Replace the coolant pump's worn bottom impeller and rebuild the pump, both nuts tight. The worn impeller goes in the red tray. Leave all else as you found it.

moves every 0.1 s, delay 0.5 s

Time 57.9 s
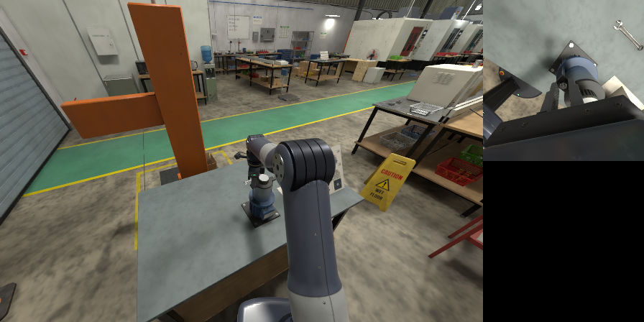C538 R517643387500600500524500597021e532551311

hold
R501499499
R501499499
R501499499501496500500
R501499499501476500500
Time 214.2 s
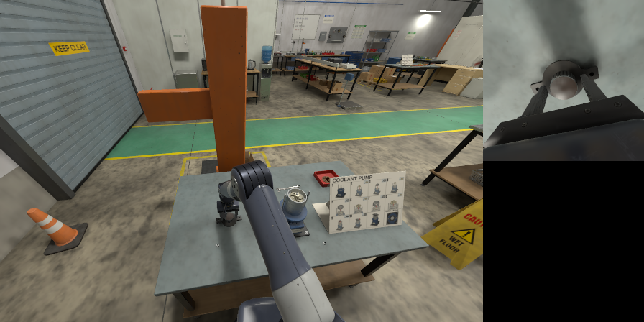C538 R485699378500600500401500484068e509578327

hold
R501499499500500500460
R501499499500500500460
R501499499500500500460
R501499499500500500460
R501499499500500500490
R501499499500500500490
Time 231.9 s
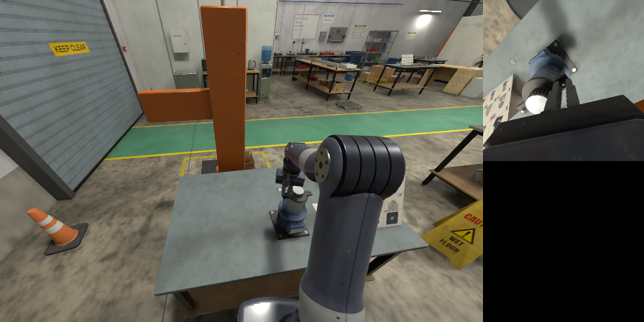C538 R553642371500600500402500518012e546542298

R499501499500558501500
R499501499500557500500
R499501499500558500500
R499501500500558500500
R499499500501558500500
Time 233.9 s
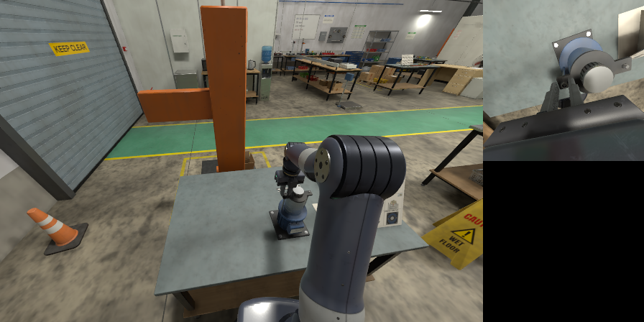C538 R552642371501600500599499515021e546541298

R500500499500443500500
R500500499500442500500
R501499499500443500500
R501499499500442500500
R500500499500443500500
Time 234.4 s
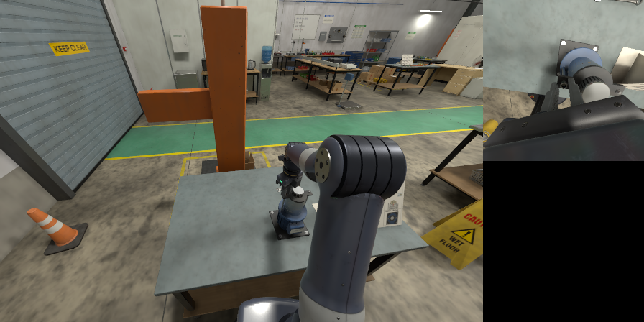C538 R553642371500600500575500566021e546541298

R500500499500443500500
R500500499500443500500
R501499500500443500500
R501499500500443500500
R500500499500443500500
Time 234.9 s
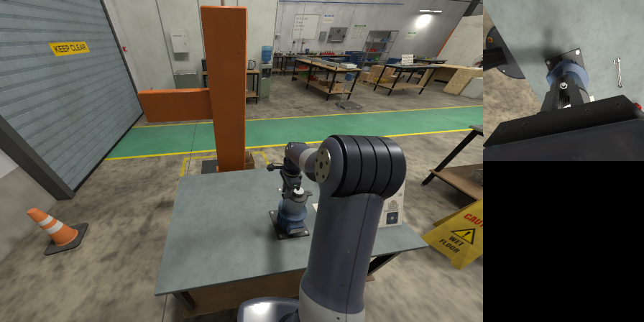C538 R553642371500600500476500597021e546541298

R500500499500443500500
R500500499500443500500
R501500499501443500500
R501500499501442500500
R500499499500444500500
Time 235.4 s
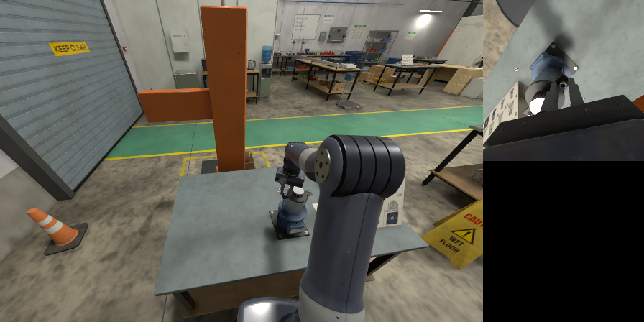C538 R553642371500600500403500523021e547542298

R500499499500444499500
R500500499500443499500
R500500499500442500500
R501500500500442500500
R501499499500446500500
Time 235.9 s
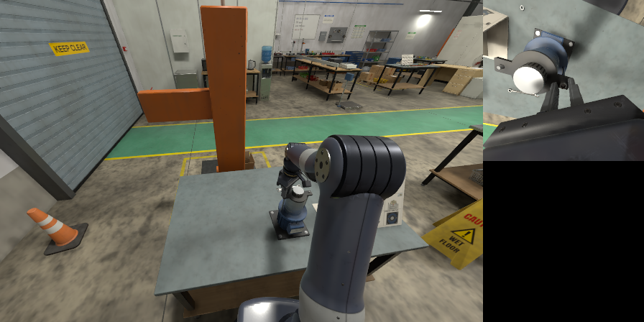C538 R553642371500600500435500424021e547541298

R500499499500467500500
hold
hold
hold
R501500499500500500479
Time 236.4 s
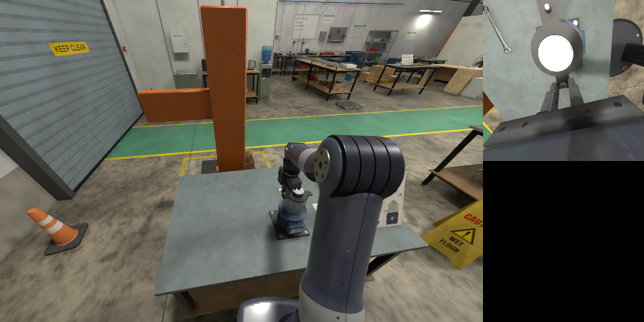C538 R553642371500600500537500407021e546542298

hold
hold
hold
hold
hold
R500499500501513500500
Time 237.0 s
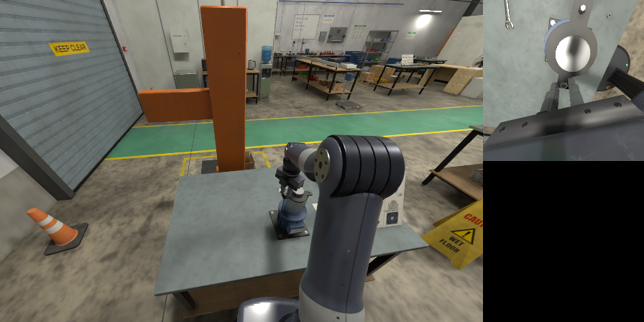C538 R552642371500600500562500422021e546542298

R500499500501536500500
R500499500500552500500
R500499499500557501500
R500499499501556501500
R500499499500556500500
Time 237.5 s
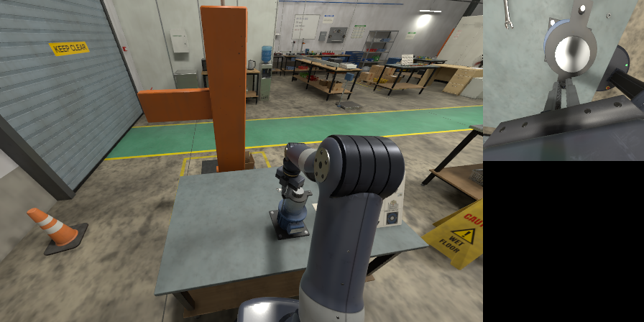C538 R553642371500600500560500420012e546542298

R500499499500558500500
R500499499500558500500
R500499499500557501500
R500499499500558501500
R500499499500557500500
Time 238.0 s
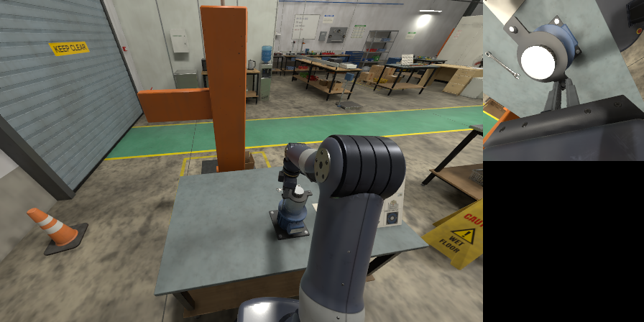C538 R553643371500600500467500406012e546541298

R500499499500556500500
R500499499500557501500
R500499499500557501500
R499499499500557500500
R499499499500558500500
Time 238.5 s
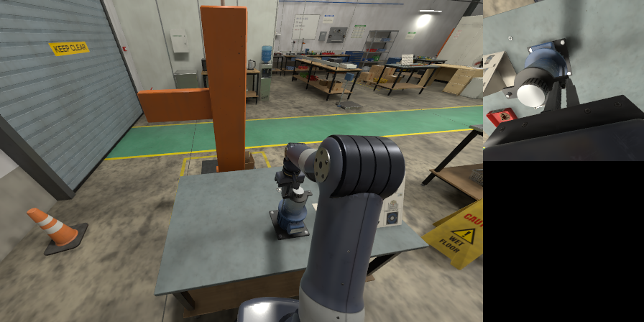C538 R553643371500600500403500476012e546542298

R499499499501558500500
R499499499501557500500
R499499499500556501500
R499499499500557501500
R499499499500557500500
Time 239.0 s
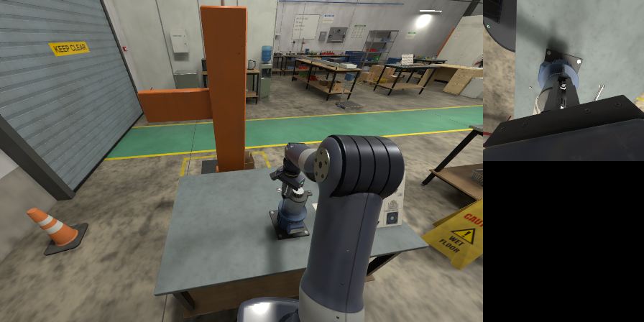C538 R553643371500600500442500582012e546542298

R499499499500557500500
R499499499500558500500
R499499500501556500500
R499499500501544500500
R499499500500521500500
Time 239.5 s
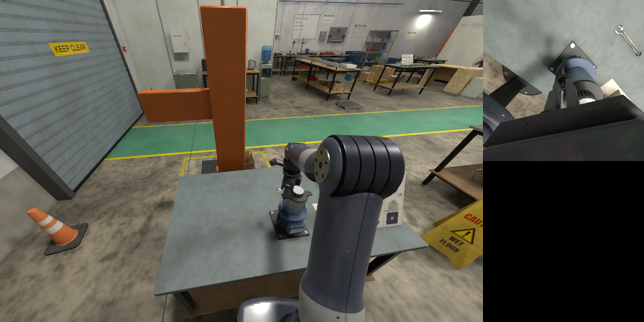C538 R553643371500600500545500589012e546542298

R500499500500505500500
hold
hold
R499499500501500500510
R499499500501500500509
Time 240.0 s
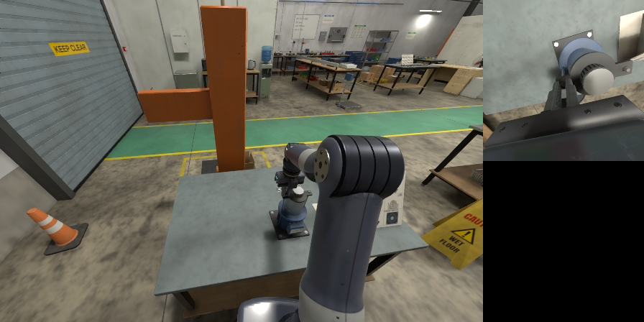C538 R553643371500600500599500516012e546542298

hold
R501500499
R501500499500486500500
R501499499500463500500
R501499499500448500500
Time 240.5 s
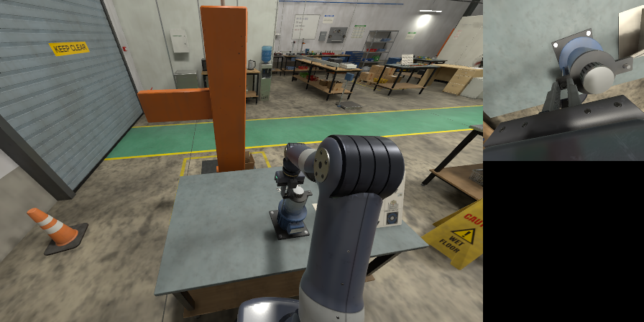C538 R552643371500600500599500514021e546542298

R500499499500444500500
R500500499500443500500
R500500499500444500500
R501500499500443500500
R501499499500442500500
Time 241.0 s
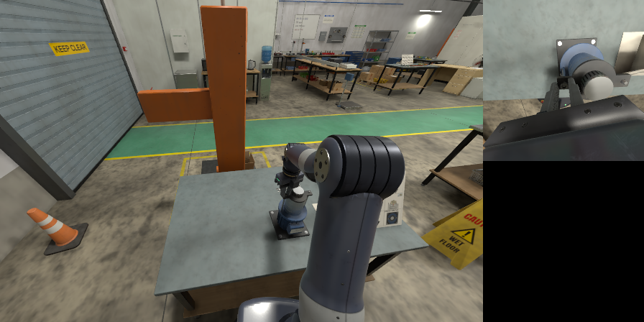C538 R553643371500600500587499549021e546542298

R500499499500442500500
R500499500500442500500
R500500500500443500500
R501500499500444500500
R501499499500443500500
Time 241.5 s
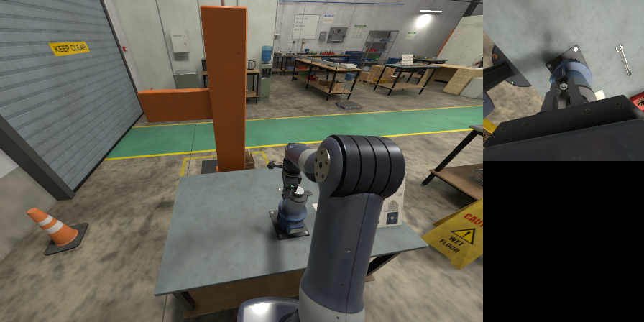C538 R553643371500600500509500600021e546542298

R500499499500443500500
R500499499500442499500
R500500499500443499500
R500500499500444500500
R501500499500443500500
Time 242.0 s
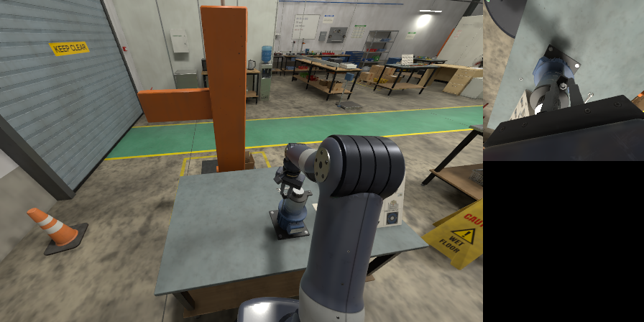C538 R553643371500600500410500544021e547542298

R501499499500443500500
R500499499500443500500
R500499499500442500500
R500499499500444500500
R501499500500443500500
